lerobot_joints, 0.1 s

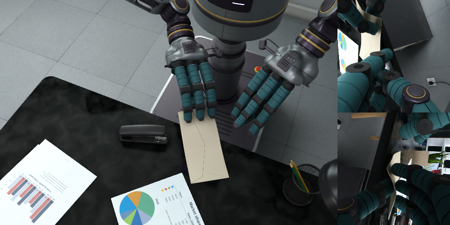R joints 49 94 13 126 -50 -65 -66, 517 43 50, 75 56 -35, 28 22 94, 0, tips 0 -13 233, 37 8 234, 0 15 236, -37 9 234. L joints 41 61 1 141 -30 -54 -51, 476 195 71, 59 -32 -74, -65 35 -67, 0, tips 0 -26 228, 37 -14 248, 0 -50 253, -37 -15 249. Torso joints 225. Camera 1065 190 900, -50 -22 -84, -41 91 0
{"right_j1.pos": 49.1, "right_j2.pos": 93.7, "right_j3.pos": 13.3, "right_j4.pos": 125.6, "right_j5.pos": -50.3, "right_j6.pos": -64.6, "right_j7.pos": -66.1, "right_grip.pos": 0, "right_thumb_x.pos": 0.0, "right_thumb_y.pos": -12.6, "right_thumb_z.pos": 232.6, "right_index_x.pos": 36.8, "right_index_y.pos": 7.7, "right_index_z.pos": 234.0, "right_middle_x.pos": 0.0, "right_middle_y.pos": 14.5, "right_middle_z.pos": 235.8, "right_ring_x.pos": -36.8, "right_ring_y.pos": 8.6, "right_ring_z.pos": 234.1, "left_j1.pos": 41.2, "left_j2.pos": 61.2, "left_j3.pos": 1.3, "left_j4.pos": 141.2, "left_j5.pos": -29.9, "left_j6.pos": -53.7, "left_j7.pos": -51.3, "left_grip.pos": 0, "left_thumb_x.pos": 0.0, "left_thumb_y.pos": -26.3, "left_thumb_z.pos": 228.5, "left_index_x.pos": 36.8, "left_index_y.pos": -14.4, "left_index_z.pos": 248.3, "left_middle_x.pos": 0.0, "left_middle_y.pos": -49.7, "left_middle_z.pos": 252.7, "left_ring_x.pos": -36.8, "left_ring_y.pos": -14.6, "left_ring_z.pos": 248.9, "t1.pos": 224.8}

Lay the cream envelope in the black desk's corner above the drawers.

{"right_j1.pos": 48.2, "right_j2.pos": 88.1, "right_j3.pos": 16.0, "right_j4.pos": 130.9, "right_j5.pos": -45.9, "right_j6.pos": -62.8, "right_j7.pos": -67.1, "right_grip.pos": 0, "right_thumb_x.pos": 0.0, "right_thumb_y.pos": -5.8, "right_thumb_z.pos": 229.9, "right_index_x.pos": 36.9, "right_index_y.pos": 7.6, "right_index_z.pos": 233.3, "right_middle_x.pos": 0.0, "right_middle_y.pos": 8.4, "right_middle_z.pos": 233.8, "right_ring_x.pos": -36.9, "right_ring_y.pos": 7.8, "right_ring_z.pos": 233.8, "left_j1.pos": 41.2, "left_j2.pos": 61.1, "left_j3.pos": 1.3, "left_j4.pos": 141.3, "left_j5.pos": -29.8, "left_j6.pos": -53.7, "left_j7.pos": -51.3, "left_grip.pos": 0, "left_thumb_x.pos": 0.0, "left_thumb_y.pos": -57.3, "left_thumb_z.pos": 202.5, "left_index_x.pos": 36.9, "left_index_y.pos": -13.7, "left_index_z.pos": 248.1, "left_middle_x.pos": 0.0, "left_middle_y.pos": -31.7, "left_middle_z.pos": 251.7, "left_ring_x.pos": -36.9, "left_ring_y.pos": -13.9, "left_ring_z.pos": 248.3, "t1.pos": 224.1}
